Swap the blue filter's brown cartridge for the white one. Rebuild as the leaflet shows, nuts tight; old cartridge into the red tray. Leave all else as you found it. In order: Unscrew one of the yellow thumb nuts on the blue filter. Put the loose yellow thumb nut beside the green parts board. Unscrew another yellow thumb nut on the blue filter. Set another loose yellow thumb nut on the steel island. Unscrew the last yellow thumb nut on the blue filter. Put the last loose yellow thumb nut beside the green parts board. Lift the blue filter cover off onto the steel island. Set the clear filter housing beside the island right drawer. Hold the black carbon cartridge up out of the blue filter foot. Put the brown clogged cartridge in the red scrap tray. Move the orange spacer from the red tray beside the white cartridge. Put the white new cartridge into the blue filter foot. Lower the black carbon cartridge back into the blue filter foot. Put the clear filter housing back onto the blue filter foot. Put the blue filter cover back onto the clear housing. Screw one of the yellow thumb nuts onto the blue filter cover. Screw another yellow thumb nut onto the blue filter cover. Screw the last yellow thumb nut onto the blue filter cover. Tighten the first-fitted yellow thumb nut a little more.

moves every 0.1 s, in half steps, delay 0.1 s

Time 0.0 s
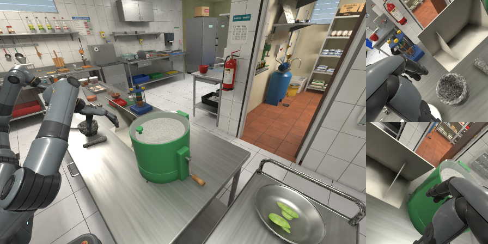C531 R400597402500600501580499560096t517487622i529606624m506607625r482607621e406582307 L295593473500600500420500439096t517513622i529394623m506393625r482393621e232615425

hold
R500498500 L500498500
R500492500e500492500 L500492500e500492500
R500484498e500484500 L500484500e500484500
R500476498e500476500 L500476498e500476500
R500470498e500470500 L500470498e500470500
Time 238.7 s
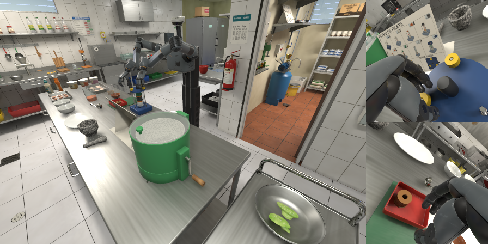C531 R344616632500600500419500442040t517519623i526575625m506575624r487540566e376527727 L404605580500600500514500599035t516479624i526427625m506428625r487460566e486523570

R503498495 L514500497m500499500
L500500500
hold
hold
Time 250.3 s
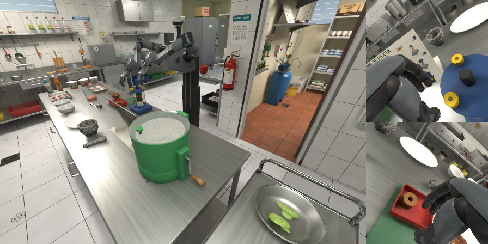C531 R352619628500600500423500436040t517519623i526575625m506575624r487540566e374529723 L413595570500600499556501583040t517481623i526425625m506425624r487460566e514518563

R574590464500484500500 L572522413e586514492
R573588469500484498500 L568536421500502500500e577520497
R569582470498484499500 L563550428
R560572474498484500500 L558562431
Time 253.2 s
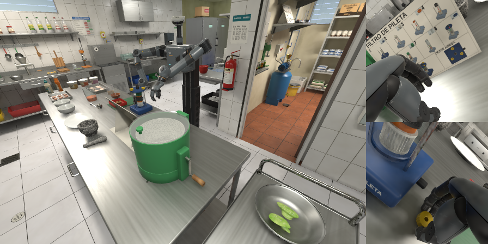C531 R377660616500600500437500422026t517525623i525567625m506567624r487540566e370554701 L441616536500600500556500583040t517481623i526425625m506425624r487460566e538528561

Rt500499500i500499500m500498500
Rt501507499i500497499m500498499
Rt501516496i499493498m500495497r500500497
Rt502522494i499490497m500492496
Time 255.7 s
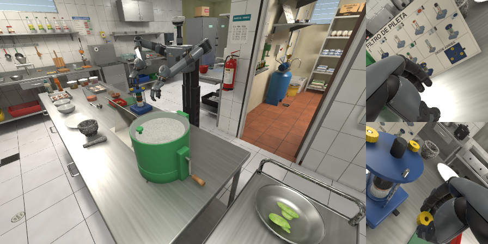C531 R377610616500600500446500416021t517527623i525565625m506565624r486543556e374524717 L441616536500600500556500583040t517481623i526425625m506425624r487460566e538528561

R517402467500488500500
R529428440500488500500e510458455
R537462422502492500500e504464421
R540488415502494501500e500478412
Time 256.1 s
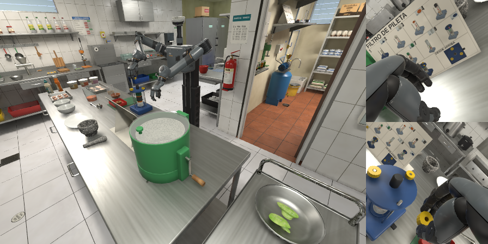C531 R382591605501600500454500411021t517527623i525565625m506565624r486543556e378513712 L441616536500600500556500583040t517481623i526425625m506425624r487460566e538529561

R531504437500494502500e499494433
R517510465e499500461
R506506488498498499500
hold
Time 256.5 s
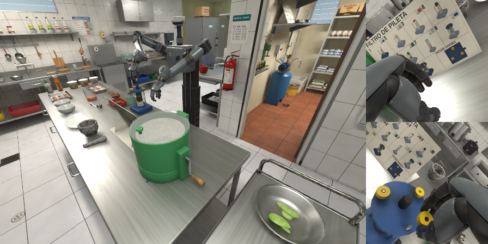C531 R387592595500600501456501410021t517527623i525565625m506565624r486543556e378512702 L441616536500600500556500583040t517481623i526425625m506425624r487460566e538528561

hold
hold
hold
hold
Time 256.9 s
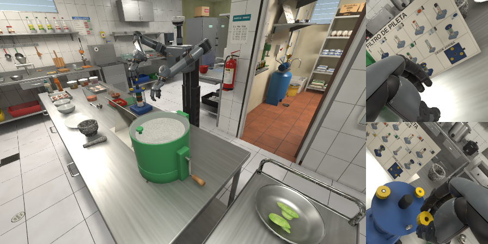C531 R387592595501600500457500410021t517527623i525565625m506565624r486543556e378512701 L441616536500600500556500583040t517481623i526425625m506425624r487460566e538528561

hold
R500502502
hold
R500500500
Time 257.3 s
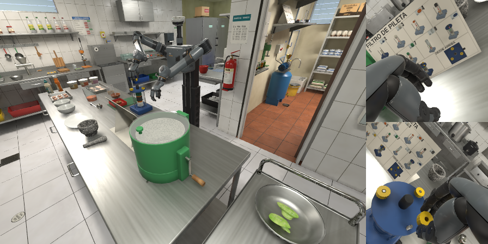C531 R387592595501600500457500410021t517527623i525565625m506565624r486543556e378512701 L441616536500600500556500583040t517481623i526425625m506425624r487460566e538528561

hold
hold
R501512498
R503526497
R505532497
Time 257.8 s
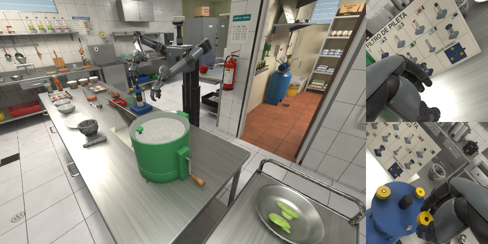C531 R387593595500600500457500410021t517527623i525565625m506565624r486543556e378513701 L441616536500600500556500583040t517481623i526425625m506425624r487460566e538528561

R503532497
R502528500
R502524501
R500518502
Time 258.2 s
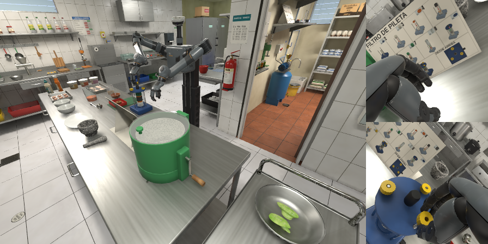C531 R388601595500600500457500410021t517527623i525565625m506565624r486543556e376517698 L441616536500600500556500583040t517481623i526425625m506425624r487460566e538528561

R500514500
R500508500
R500510500
hold
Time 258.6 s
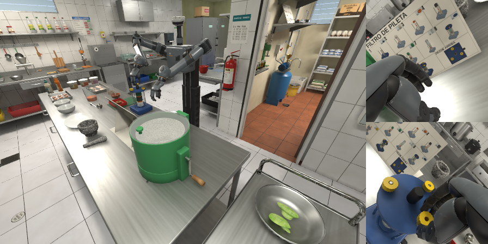C531 R388603595500600500457500410021t517527623i525565625m506565624r486543556e376518698 L441616536500600500556500583040t517481623i526425625m506425624r487460566e538528561

hold
hold
hold
R502504500
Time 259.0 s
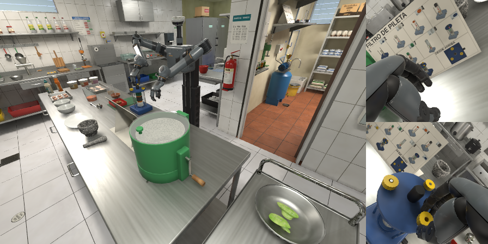C531 R388604595500600500457500410021t517527623i525564625m506565624r486543556e375519697 L441616536500600500556500583040t517481623i526425625m506425624r487460566e538528561

R501510498
R501512498
R501510498500502500500
R501506498500512500500e502498491
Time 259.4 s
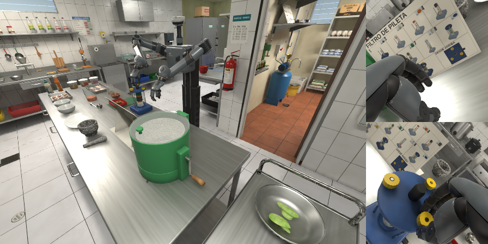C531 R387605595500600500457500410021t516526623i525564625m506564624r486543556e375520697 L441616536500600500556500583040t517481623i526425625m506425624r487460566e538528561

R501506498500528500500
R501506498502548500500
R501506498502566500500e509498451
R502506500502580500500
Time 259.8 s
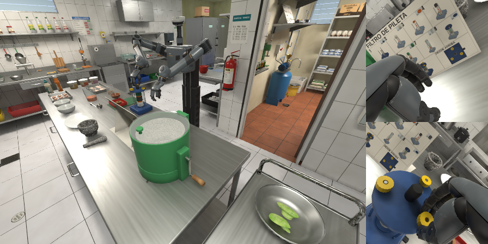C531 R387605595501600500434500425021t515526623i525563624m506564624r486543556e376519691 L441616536500600500556500583040t517481623i526425625m506425624r487460566e538529561

R502506500502586501500e522496425
R504506499502580501500
R504504499502566501500
R504506499502538500500t506520495
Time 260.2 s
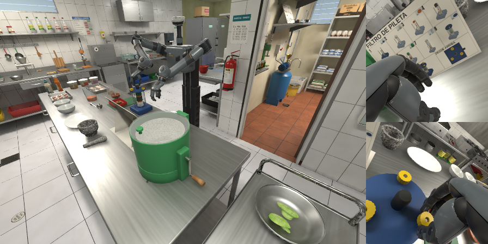C531 R387605595500600499403500475021t515527623i525564625m506565624r486543556e381519677 L441616536500600500556500583040t517481623i526425625m506425624r487460566e538528561

hold
hold
hold
R503500497t503515496i499491497m500492497
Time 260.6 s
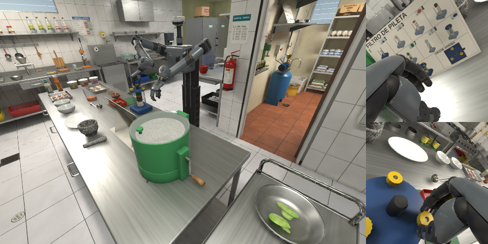C531 R387605595500600499401500485021t517527623i525564625m506565624r486543556e381520676 L441616536500600500556500583040t517481623i526425625m506425624r487460566e538528561

R503498497t501505499i500497499m500497499
R503498497t500499500i500501500m500501500
R502498501t500499500i500501500m500501500
R501498520t500498500i500501500m500501500
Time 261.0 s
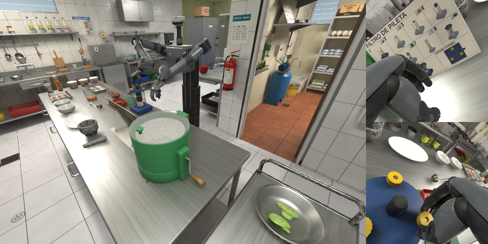C531 R387605595500600500401500485024t516526623i525566625m506566625r486543556e381520676 L441616536500600500556500583040t517481623i526425625m506425624r487460566e538528561

R494498538t500498500i500502500m500502500e493488532
R475500533t500495500i501505500m500506500r500499502e493490530
R461500511500502500500t500496500i501505499r500499505
R479500480i500504500r500499505
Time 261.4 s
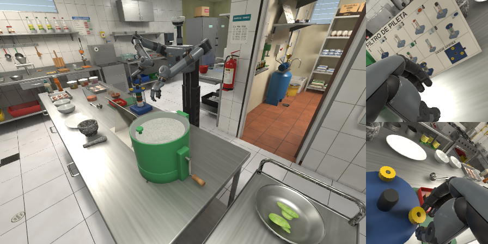C531 R384605600500600500401500485032t516522623i526571625m506571625r486542557e379518682 L441616536500600500556500583040t517481623i526425625m506425624r487460566e538528561

R504502456i500501500r500499505
R511500440r500499505
R508498439t507504501r500499504
R530500462t509510501r500499503
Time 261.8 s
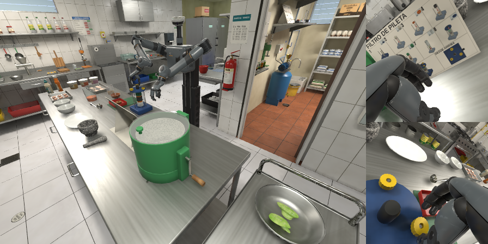C531 R384605594501600500401501485045t510512623i526573625m506573625r487541563e381520676 L441616537500600500557501582040t517481623i526425625m506425624r487460566e538528561

R557502497t506509500
R545500533t501502500e505486503
R514496552t498500500
R498500564
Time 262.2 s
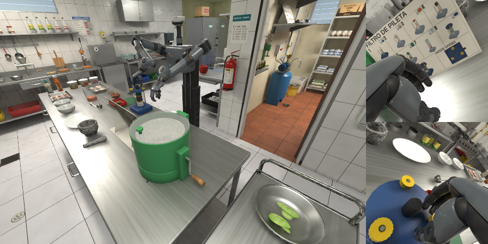C531 R392605592500600499401500485039t519522624i526573625m506581626r487540566e383519674 L441617535500600500556500583040t517481623i526425625m506425624r487460566e538528561

R491500560t499499500m500489498
R463502535m500491497 L501498504
R441502503i499491499m500498500 L502498501
R461500472i500497499m500501500
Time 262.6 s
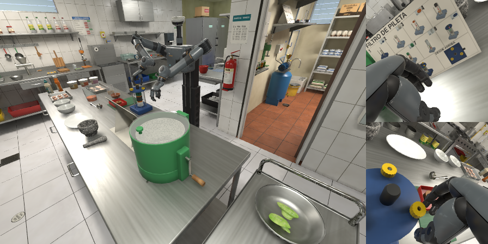C531 R387605601500600499401500485036t517521624i526575625m506572624r487540566e380518681 L441616536500600500556500583040t517481623i526425625m506425624r487460566e538529561

R495502454m500502501e514502464
R507502441i500501500
R506500439t507504500
R532500462t508510499 L503504495
